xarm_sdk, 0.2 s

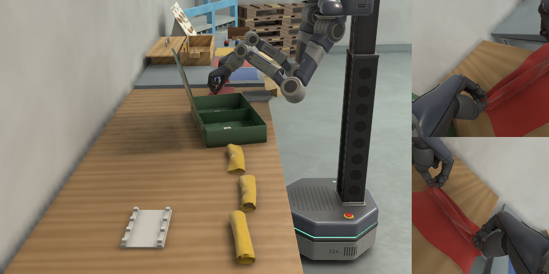R 531 -101 897, 13 3 -99, 97 19 14, 0, tips 16 42 124, 23 47 125, 7 51 126, -10 43 56, -22 42 51. L 571 95 891, 13 -3 -99, -97 19 -14, 0, tips 19 -44 123, 27 -55 126, 8 -50 123, -10 -43 56, -22 -42 51. Base. Camera 478 2236 1542, 6 -92 -38, -100 -5 -4
right.set_servo_cartesian([531.3, -100.8, 896.9, 172.1, -0.1, 101.0])
right.set_gripper_position(0)
right.move_thumb(16.1, 42.0, 123.7)
right.move_index(23.3, 47.4, 124.8)
right.move_middle(6.7, 50.6, 125.5)
right.move_ring(-9.7, 43.1, 55.6)
right.move_little(-21.9, 41.6, 50.9)
left.set_servo_cartesian([571.2, 95.2, 890.6, -172.2, -0.1, -101.1])
left.set_gripper_position(0)
left.move_thumb(19.0, -44.2, 123.1)
left.move_index(26.5, -55.4, 126.3)
left.move_middle(8.0, -50.4, 123.3)
left.move_ring(-10.1, -43.0, 55.8)
left.move_little(-21.9, -41.8, 51.1)
base.move(0.0, 0.0, 0.0)

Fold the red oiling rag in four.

right.set_servo_cartesian([527.5, -100.5, 894.3, 171.8, 0.0, 101.0])
right.move_thumb(19.8, 73.6, 106.5)
right.move_index(18.3, 32.3, 117.0)
right.move_middle(3.9, 34.0, 115.2)
right.move_ring(-9.8, 43.3, 55.4)
right.move_little(-21.6, 41.6, 50.9)
left.set_servo_cartesian([568.3, 95.0, 888.3, -171.9, -0.1, -101.1])
left.move_thumb(19.0, -72.2, 107.5)
left.move_index(19.8, -36.8, 118.0)
left.move_middle(4.7, -39.2, 116.5)
left.move_ring(-10.6, -42.5, 56.1)
left.move_little(-21.2, -41.0, 51.8)
base.move(0.1, 0.0, 0.0)
